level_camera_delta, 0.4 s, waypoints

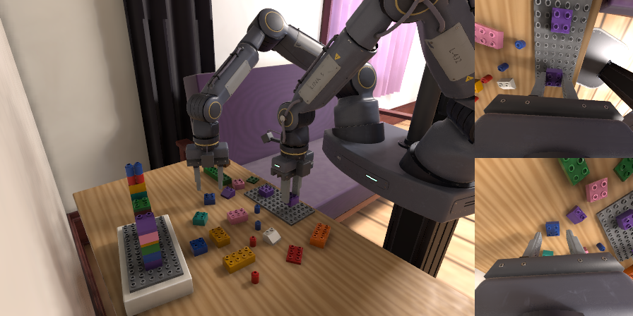R -85 398 681, 0 100 0, 99 0 11, 50. L 137 404 631, 1 100 -1, 78 0 62, 31. Base. Camera 455, -1 42 91, 100 1 0

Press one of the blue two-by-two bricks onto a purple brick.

R500502500500500500500 L502512502500501500469 B500500500
